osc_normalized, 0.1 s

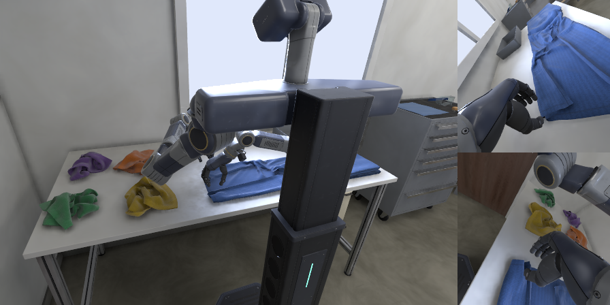R 313 124 892, 1 2 -100, 22 98 2, 36, tips 15 21 124, 21 72 125, 4 72 125, -12 73 122, -28 75 109. L 539 103 889, 1 -2 -100, -21 98 -2, 37, tips 15 -21 124, 21 -73 125, 4 -73 126, -12 -74 122, -28 -75 109. Base. Camera -528 396 1491, 83 -32 -46, -35 -94 4

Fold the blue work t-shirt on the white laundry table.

[0.004, 0.001, -0.015, 0.000, 0.002, 0.010, 0.25, 0.000, 0.000, 0.000, 0.000, 0.000, 0.000, 0.000, 0.000, 0.000, 0.000, 0.000, 0.000, 0.000, 0.000, 0.000, -0.010, -0.023, -0.025, 0.000, 0.002, -0.010, 0.20, 0.000, 0.000, 0.000, 0.000, 0.000, 0.000, 0.000, 0.000, 0.000, 0.000, 0.000, 0.000, 0.000, 0.000, 0.000, 0.000, 0.000, 0.000]
